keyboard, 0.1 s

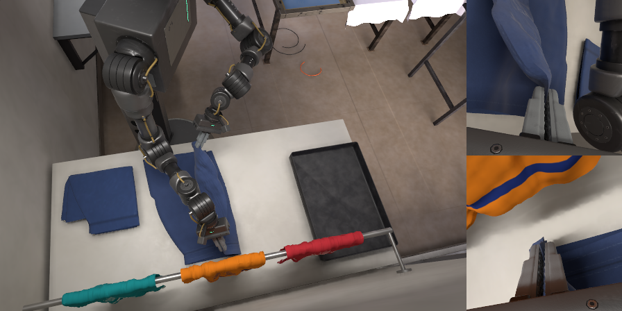R 39 1174 143, 38 74 -55, -92 34 -18, 4. L -61 1090 522, -38 74 -55, -82 -54 -16, 3. Base. Camera 2089, 6 91 40, 100 -7 0

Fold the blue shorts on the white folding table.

R> d5 w2 q1 x3 L> d2 w1 x1 B 0 0 -0.4
